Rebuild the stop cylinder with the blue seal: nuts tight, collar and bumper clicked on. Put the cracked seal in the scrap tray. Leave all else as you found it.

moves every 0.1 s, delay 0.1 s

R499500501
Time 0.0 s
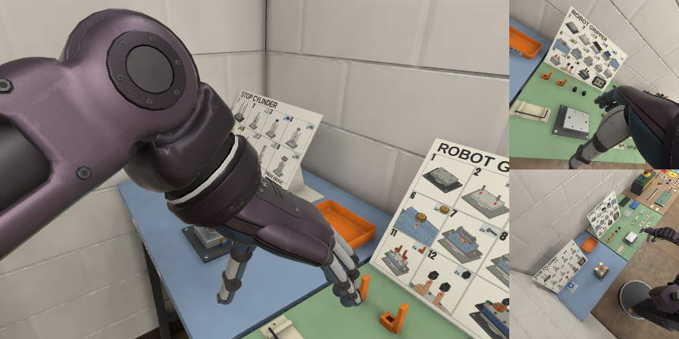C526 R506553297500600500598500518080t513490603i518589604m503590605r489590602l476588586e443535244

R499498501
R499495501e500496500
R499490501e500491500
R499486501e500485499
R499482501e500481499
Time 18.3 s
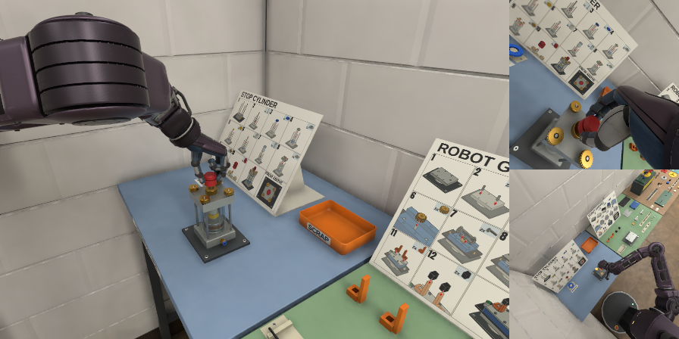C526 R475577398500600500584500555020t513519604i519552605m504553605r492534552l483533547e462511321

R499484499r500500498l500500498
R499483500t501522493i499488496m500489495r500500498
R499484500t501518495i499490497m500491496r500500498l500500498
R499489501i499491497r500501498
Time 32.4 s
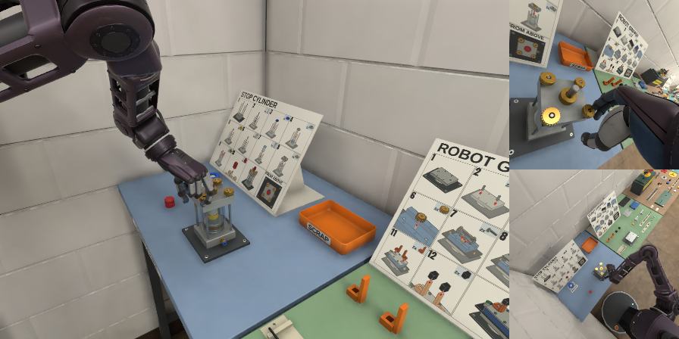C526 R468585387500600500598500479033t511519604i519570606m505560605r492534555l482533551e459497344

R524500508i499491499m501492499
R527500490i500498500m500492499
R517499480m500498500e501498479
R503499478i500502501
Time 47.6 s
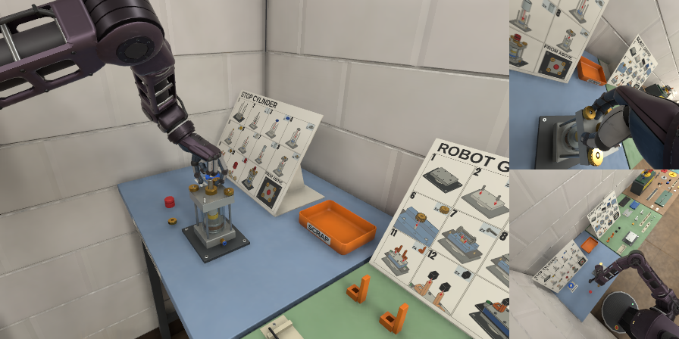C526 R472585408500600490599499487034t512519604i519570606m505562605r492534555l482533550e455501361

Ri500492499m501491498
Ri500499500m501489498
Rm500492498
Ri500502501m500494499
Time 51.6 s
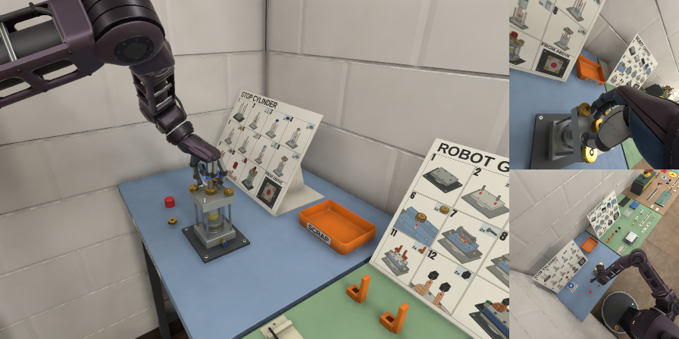C526 R472584405500600491599499488030t510520604i519565606m505560605r492534555l482533550e456500358

R509502524i502489499e497507514
R523501512i500489499e502507500
R527499495i500497499m501491498
R518498482i500501500m500497499
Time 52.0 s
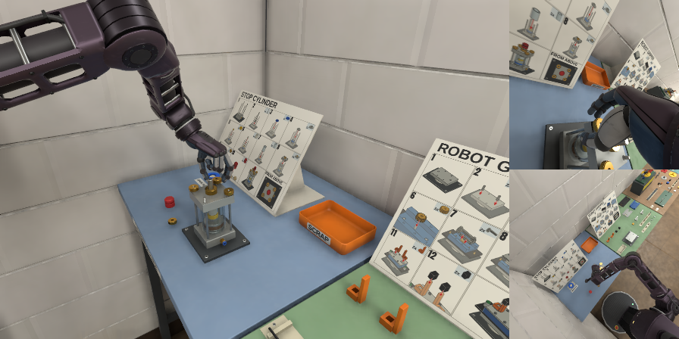C526 R476585413499600490599500488029t512519604i520559605m505562606r492534555l482533550e455503364

R505497478m500499500
R498497477t498502500m500501500
R492498482t491504500
R487499491t490508499m500501500
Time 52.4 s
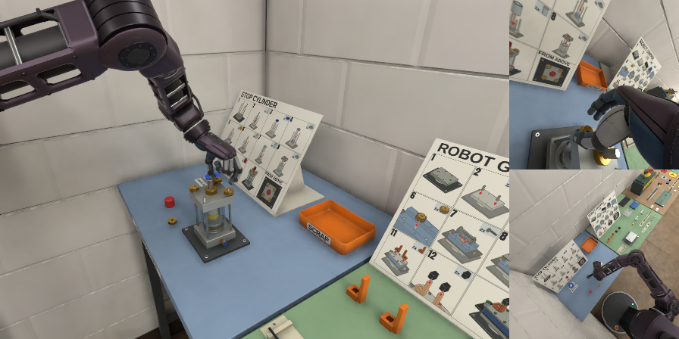C526 R480584407499600491599500489035t521512605i520560605m505559605r492534555l482533550e457502357

R487500504t493509499
R491501514500500500500t499502500
R496501514t501500500
Rt502498500
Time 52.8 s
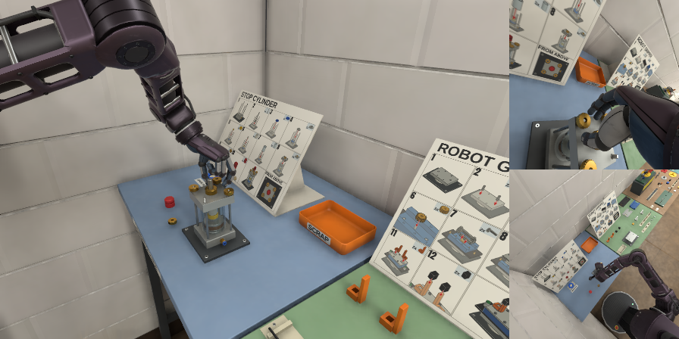C526 R477584406499600491599500488027t510520604i520560605m505560605r492534555l482533550e457501358

hold
hold
hold
Rt500504500i500496500m500496500
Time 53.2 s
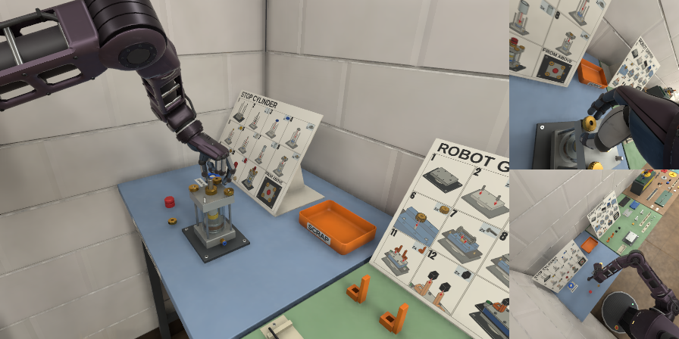C526 R476585408499600491599500488029t512518604i520560605m505560605r492534555l482533550e457502359

hold
Rt500504500i500496500m500496500
Rt500504500i500496500m500496500
Ri500496500m500496500
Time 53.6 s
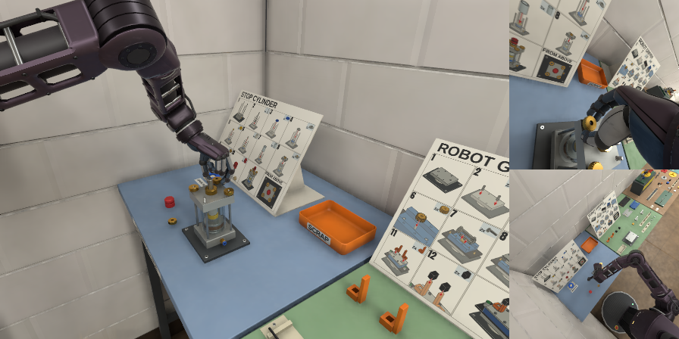C526 R476585408499600491599500488021t512522604i520556605m505556605r492534555l482533550e457502359

Rt500503500i500496500m500496500
Rt500501500i500501500m500496500
Rt500499500m500496500
Rt500503500i499497500m500499500
Rt501510497i499493498m500497498r500500498l500500498
R499499501500499500500t501511497m500496497l501500498
R499498501500492500500t501509497i499495498m500496498r500500497e500496497
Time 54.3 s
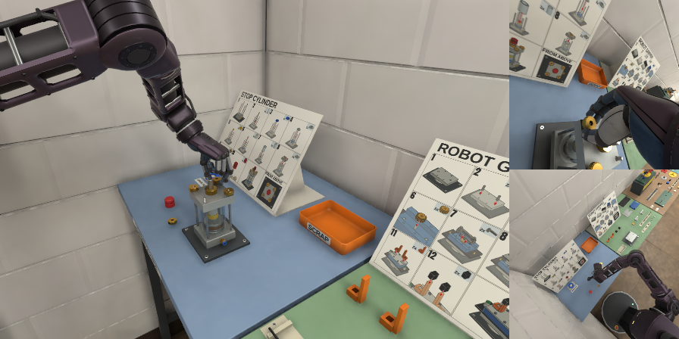C526 R476585408499600491599500488015t512525604i520553605m505551605r492534555l482533549e457502359

R499497502500485500500t501510497i499494498m500496498l501501498
R499497501500481500500t501513496i499493498m500495498r500500498l501500498
R499496501500480500500t502515496i499492498m500494498r500500498e505500482
R499495501500480500500t502516495i499491498r500500498l500500498e507504477
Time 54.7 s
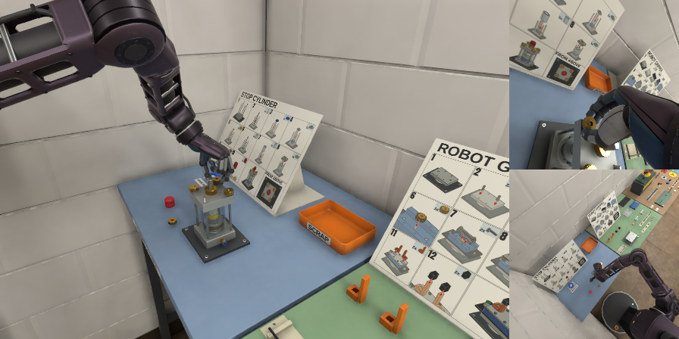C526 R477585408500600491600500508014t512525604i520553605m505551604r492534552l483533547e457501356

R498495501501480500500t502519494i499491497m499493497r500500498l500500498e508508475
R499494501501482499500r500500498e507509476
R499494501500484499500t502520493i498489496m499492496r500500498l500500498e506509479
R499493501500490500500i498490497m500492497r500501498e504507485
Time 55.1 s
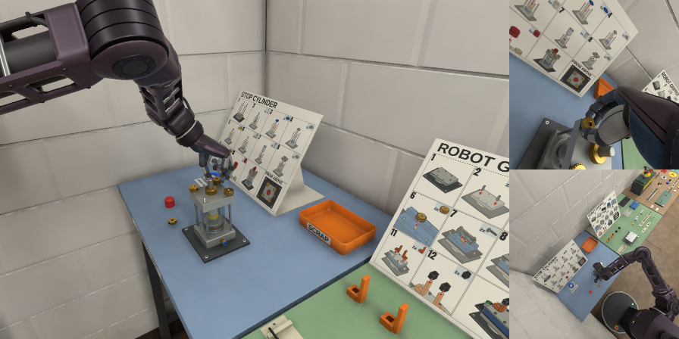C526 R477584408503600492594500534013t513525604i521552605m504550605r492534550l482533545e460503347

R499493501e503505489
R499492501
R499491501
R498495501
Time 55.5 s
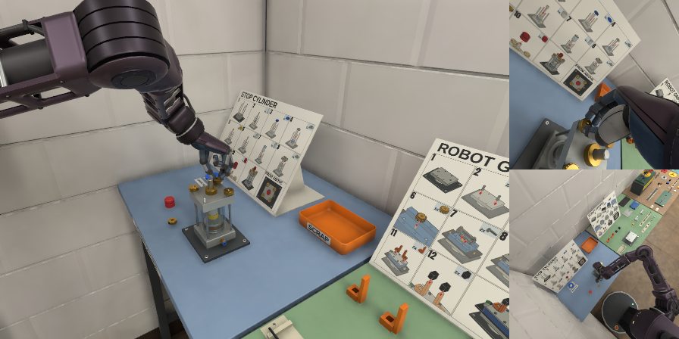C526 R477582408503600492592500540000t514535602i520547604m505547604r492535548l482533544e462506343

Ri499495498m500496498r500501499l500501500
Rt501506498
Rt499493505i501500502m501500503r500499508l500500507
Rt499494504
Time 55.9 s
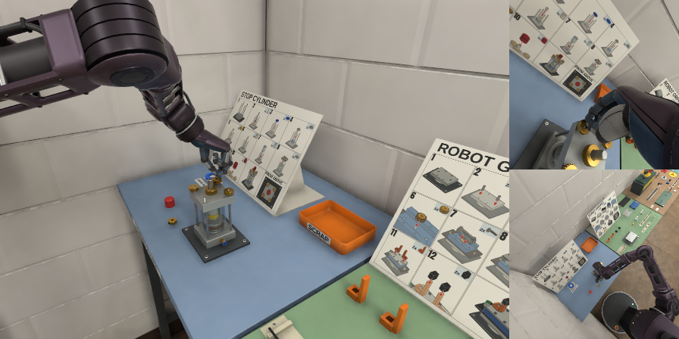C526 R477581409503600492592500539000t514539600i519546604m505543602r492535548l482534544e461505343

Rt499496503i500498501m500499502
Rt499501501i500496500m500499500
Rt500507498i499496499m500496498r500500499l500500499
Rt501515494i498493497m499493496r500500497l500500498
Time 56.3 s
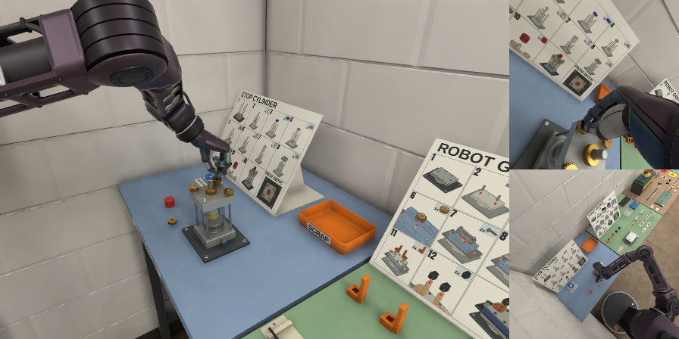C526 R477581409503600492592500539000t513535604i520544606m505543605r492534556l482533550e461505343

Rr500500498
Rt501502498i500502499m500502499
Rt500488501i501512501m501513501r500500502l500500501
Rt500481501i502516500m501518501
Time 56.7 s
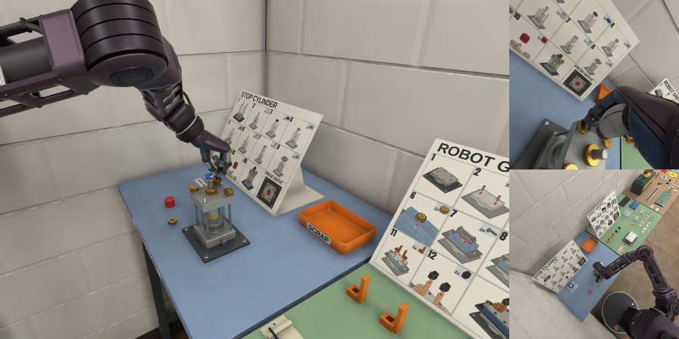C526 R477581409503600492592500539000t513537603i520544605m505543604r492534554l482533549e461505343

Ri500514501
hold
Ri499503500
hold
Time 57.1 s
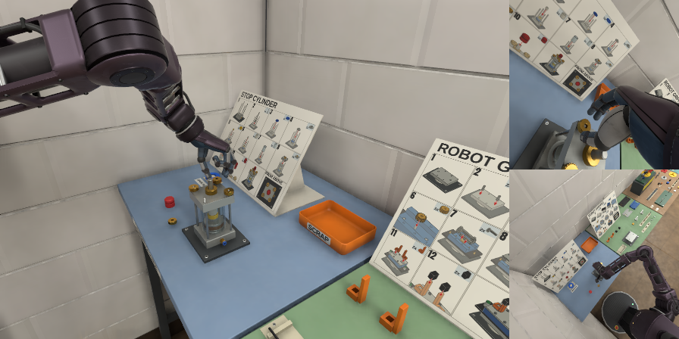C526 R477581409503600492592500539027t512520604i520560606m505560605r492534555l482533550e461505343

hold
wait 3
R499500500500504500500
R498501499500508500500
R498502497500513500500
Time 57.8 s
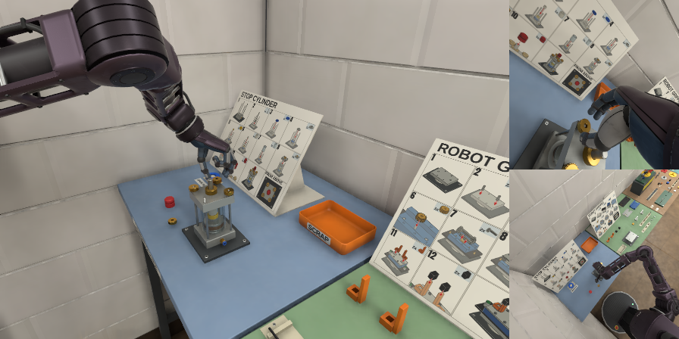C526 R477581408503600492593500536029t513519604i520560605m505560605r492534555l482533550e461505343

R498503496500516499500
R498503496500519499500e497497515
R498503497500519500500e494490520
R498503497500519500500e493489520
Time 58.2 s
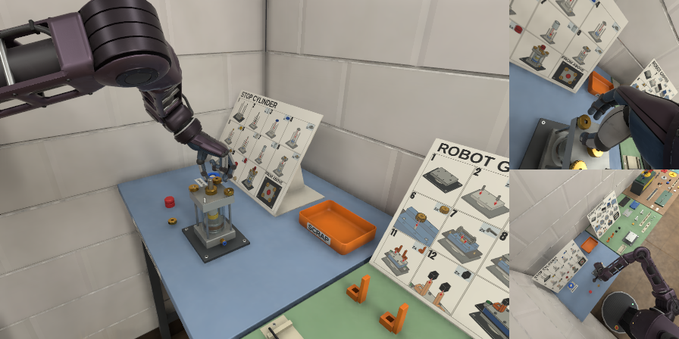C526 R476583407501600492599500515029t513519604i520560605m505560605r492534555l482533550e461506347

R498503496500518500500e493491519
R498502496499515500500e494493515
R498501497499511500500e495493512
R488500498500506500500e494491511
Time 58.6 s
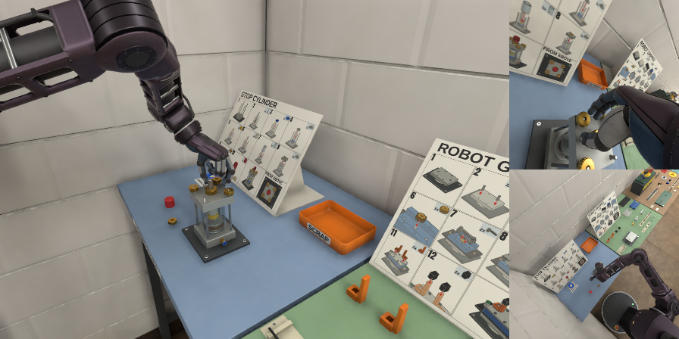C526 R476584405499600491600500492029t513519604i520560605m505560605r492534555l482533550e458502354

R480500499e494491509
R482500508
R491501518
R498501527i501494500
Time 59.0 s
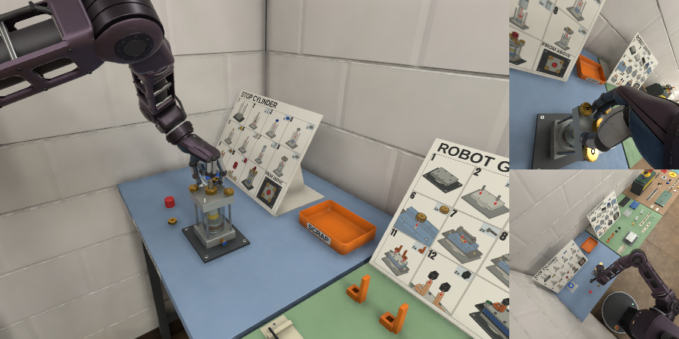C526 R471584405499600491599500487032t513519604i518567606m505560605r492534555l482533550e456499358

R503502529i502489499
R516501518i500486498
R529501502i500494499m501490498
R527498486i500501500
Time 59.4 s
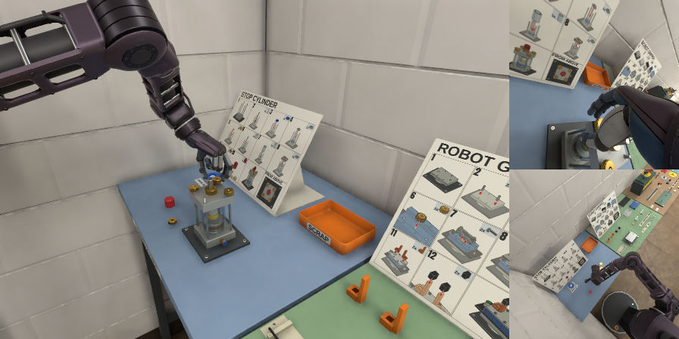C526 R476585414499600491599500488028t513519604i520558605m505562606r492534555l482533550e455503364

R512498479i500503501m500499500
R499497479e502491485
R493498479499500499500
R480498485t492508499
